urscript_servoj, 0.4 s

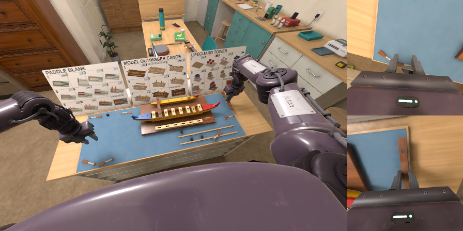R joints 80 35 -120 23 -65 28 -93, 581 -503 59, 0 0 -100, 1 -100 0, 17. L joints 104 70 -121 109 -71 -2 -38, 418 348 127, 0 0 -100, 24 -97 0, 34. Torso joints 785. Base. Camera 126 -14 683, 53 -11 -84, -20 -98 0
servoj([1.3919, 0.6028, -2.0896, 0.4022, -1.1428, 0.4921, -1.6282]) # right
rq_move(215) # right
servoj([1.8151, 1.2195, -2.1162, 1.9066, -1.2413, -0.0280, -0.6662]) # left
rq_move(176) # left
set_torso([0.785])
set_base([0.000, 0.000, 0.0000])

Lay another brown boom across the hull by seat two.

servoj([1.5964, 0.7845, -1.9193, 0.8400, -1.3305, 0.2344, -1.4989]) # right
rq_move(255) # right
servoj([1.8143, 1.2179, -2.1163, 1.9038, -1.2406, -0.0269, -0.6673]) # left
set_base([0.000, 0.000, 0.0002])
